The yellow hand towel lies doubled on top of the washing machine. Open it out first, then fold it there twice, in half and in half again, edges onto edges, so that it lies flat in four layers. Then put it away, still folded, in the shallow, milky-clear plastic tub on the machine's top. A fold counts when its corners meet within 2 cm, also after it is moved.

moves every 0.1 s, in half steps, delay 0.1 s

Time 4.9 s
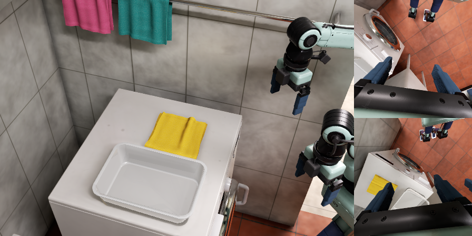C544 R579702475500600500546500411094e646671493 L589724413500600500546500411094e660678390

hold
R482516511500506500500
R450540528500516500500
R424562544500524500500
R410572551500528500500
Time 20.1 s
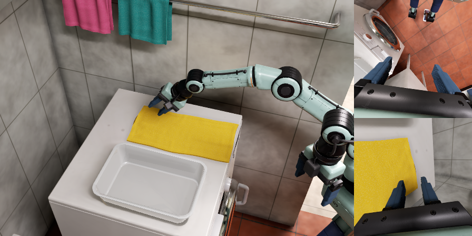C544 R481766532442579517424439522038e587709505 L589724413500600500546500411094e660678390

R588492469488496454500
R589494471488496454503
R589496471488498454500
R592498470488498454500
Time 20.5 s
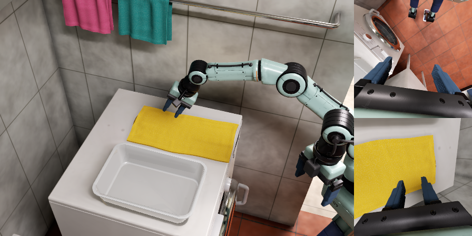C544 R494765528462592511411460523041e589706504 L589724413500600500546500411094e660678390

R603500467490498461500
R619504465492498471500
R630508465493500478500
R634514463493500480500
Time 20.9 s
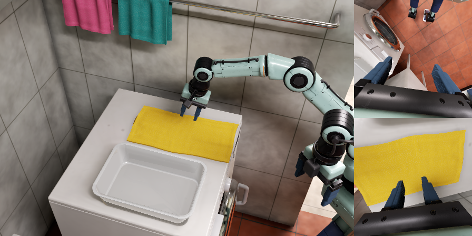C544 R516766522483598505405483524041e598695503 L589724413500600500546500411094e660678390

R633520464495500482500
R633524464495500482500
R634526466495500482500
R627524468494500483500
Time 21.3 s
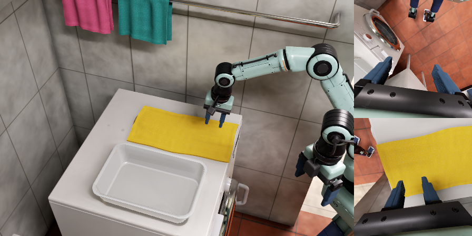C544 R536769516492600503403492524041e608686502 L589724413500600500546500411094e660678390

R588516478
R545508490
R511502497500500497500
hold
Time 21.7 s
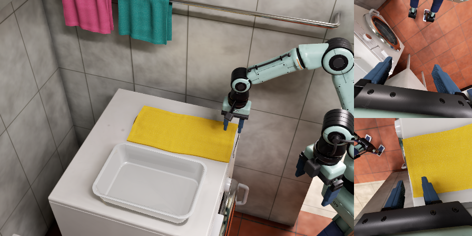C544 R550772512498600500403498524041e618680501 L589724413500600500546500411094e660678390

hold
R500532500
R501564501499502499500
R503584503
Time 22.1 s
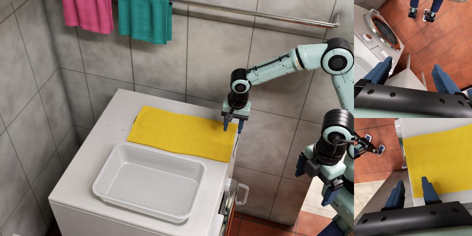C544 R550776512499600500403499525041e616681502 L590724413500600500546500411094e660678390

R501578501
R500564500
R500552500501500501488
R496534502
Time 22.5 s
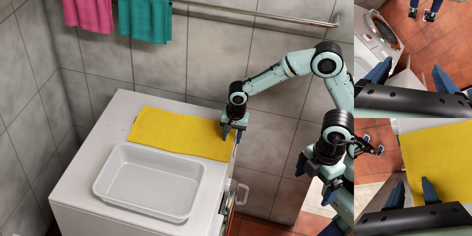C544 R550787512499600500403500525038e611684503 L589724413500600500546500411094e660678390

R490516502500500500488
R486504503
R486504503499500499492
R482504505500500500492
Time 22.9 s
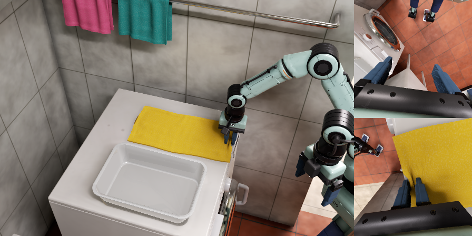C544 R549790513499600500403499525009e609686503 L590724413500600500546500411094e660678390

R483504504
R489504503
hold
R497502500
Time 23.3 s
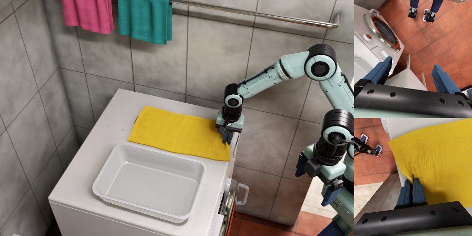C544 R546790514499600500403499525008e607687503 L590724413500600500546500411094e660678390

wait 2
R517484496
R535466491
R557458485500500500495
R570462480
